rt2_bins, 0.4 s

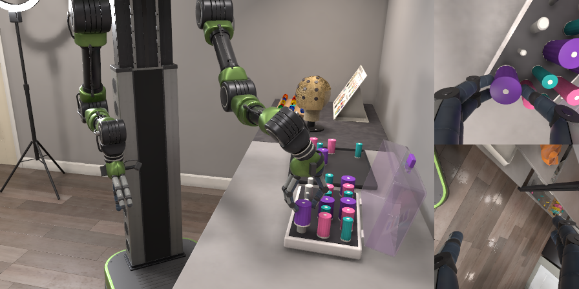R 335 -220 32, 49 0 -87, 87 0 49, 126, tips 0 -75 146, 12 74 147, -12 74 147. L 716 193 124, -1 0 -100, 27 96 -1, 36, tips 0 27 145, 12 -27 146, -12 -26 146. Base. Camera 1506 -439 636, -85 40 -33, 43 90 0

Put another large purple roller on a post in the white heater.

0 128 128 128 128 128 128 0 128 128 128 128 128 128 128 128 128 128 127 115 128 128 128 212 128 128 128 128 128 128 128 128 128 128 128 128
